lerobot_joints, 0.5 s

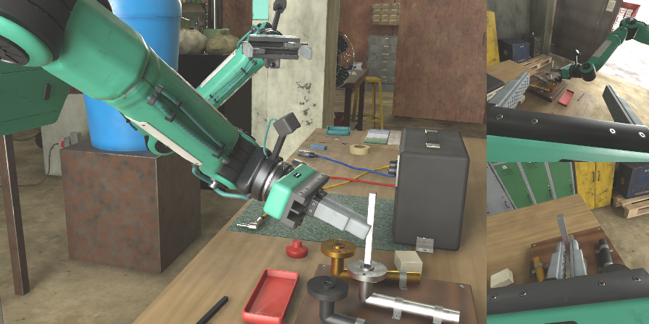R joints 94 7 -125 91 -164 72 -59, 735 12 141, 94 -1 -34, -1 -100 1, 7. L joints 1 41 34 117 -63 76 -42, 474 382 341, 49 -87 -7, -87 -49 4, 110. Torso joints 712. Camera 863 -650 407, -40 88 -26, 91 41 0
{"right_j1.pos": 93.6, "right_j2.pos": 7.3, "right_j3.pos": -125.4, "right_j4.pos": 90.7, "right_j5.pos": -163.9, "right_j6.pos": 72.2, "right_j7.pos": -58.7, "right_grip.pos": 6, "left_j1.pos": 0.9, "left_j2.pos": 40.6, "left_j3.pos": 33.6, "left_j4.pos": 117.5, "left_j5.pos": -62.6, "left_j6.pos": 75.9, "left_j7.pos": -41.7, "left_grip.pos": 100, "t1.pos": 711.9}

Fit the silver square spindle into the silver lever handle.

{"right_j1.pos": 92.9, "right_j2.pos": 6.2, "right_j3.pos": -127.0, "right_j4.pos": 89.5, "right_j5.pos": -164.4, "right_j6.pos": 71.8, "right_j7.pos": -57.0, "right_grip.pos": 0, "left_j1.pos": 0.8, "left_j2.pos": 40.5, "left_j3.pos": 33.6, "left_j4.pos": 117.4, "left_j5.pos": -62.6, "left_j6.pos": 75.9, "left_j7.pos": -41.9, "left_grip.pos": 100, "t1.pos": 712.9}
